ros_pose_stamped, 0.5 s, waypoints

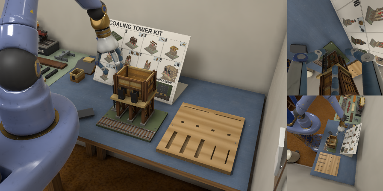R 530 -6 133, 2 -25 -97, 39 -89 24, 58, tips 0 -37 147, 32 19 147, -32 18 147. Base. Camera -403 -561 733, 76 34 -56, 42 -91 1
pose: {position: {x: 0.5299, y: -0.0055, z: 0.1333}, orientation: {x: 0.972, y: 0.198, z: -0.015, w: 0.124}}
gripper: {position: 0.0579}
thumb: {thumb_x: 0.0000, thumb_y: -0.0370, thumb_z: 0.1467}
index: {index_x: 0.0318, index_y: 0.0189, index_z: 0.1470}
middle: {middle_x: -0.0319, middle_y: 0.0185, middle_z: 0.1468}
base: {forward: 0.0000, left: 0.0000, turn_left: 0.000}

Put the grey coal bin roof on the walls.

pose: {position: {x: 0.5709, y: -0.0005, z: 0.1069}, orientation: {x: 0.956, y: 0.280, z: -0.014, w: 0.089}}
gripper: {position: 0.0581}
thumb: {thumb_x: 0.0000, thumb_y: -0.0371, thumb_z: 0.1467}
index: {index_x: 0.0320, index_y: 0.0190, index_z: 0.1470}
middle: {middle_x: -0.0322, middle_y: 0.0182, middle_z: 0.1470}
base: {forward: -0.0001, left: 0.0000, turn_left: 0.000}
